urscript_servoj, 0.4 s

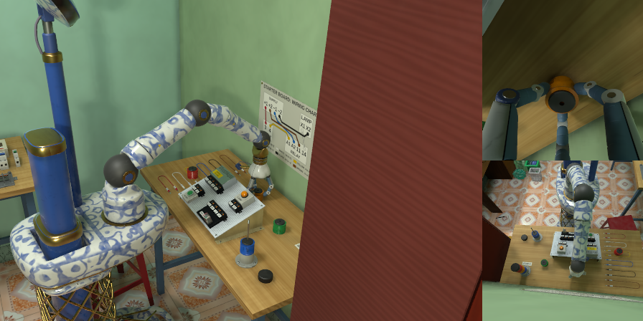R joints -4 61 -12 67 13 54 -21, 650 -27 815, 0 0 -100, 98 18 0, 43, tips 0 -30 145, 25 14 145, -26 15 145. Torso joints 534. Base. Camera -466 -1269 1862, 56 68 -47, 79 -61 4
servoj([-0.0703, 1.0567, -0.2146, 1.1697, 0.2306, 0.9347, -0.3579])
rq_move(178)
set_thumb([0.000, -0.030, 0.145])
set_index([0.025, 0.014, 0.145])
set_middle([-0.026, 0.015, 0.145])
set_torso([0.534])
set_base([0.000, 0.000, 0.0000])

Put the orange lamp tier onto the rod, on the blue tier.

servoj([-0.0913, 0.9432, -0.2569, 1.1671, 0.2368, 1.0552, -0.3627])
rq_move(205)
set_thumb([0.000, -0.018, 0.140])
set_index([0.007, 0.004, 0.137])
set_middle([-0.008, 0.004, 0.138])
